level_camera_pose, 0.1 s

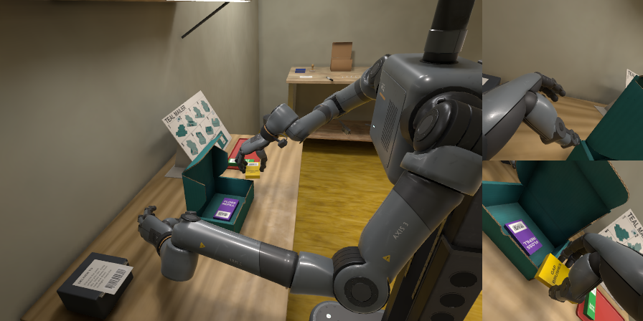R 17 505 843, 1 99 13, -100 0 8, 47, tips 17 13 124, 26 76 125, 6 77 125, -15 71 121. L -235 512 605, 7 41 91, 97 19 -16, 75, tips 17 -1 124, 28 -92 125, 6 -92 124, -17 -93 121. Base. Camera 1506, -2 49 87, 100 4 0
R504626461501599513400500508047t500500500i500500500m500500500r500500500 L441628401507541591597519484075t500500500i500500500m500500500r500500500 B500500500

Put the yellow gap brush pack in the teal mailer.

R500626449503599513403500523032t501512499i499493499m500496499r500499500
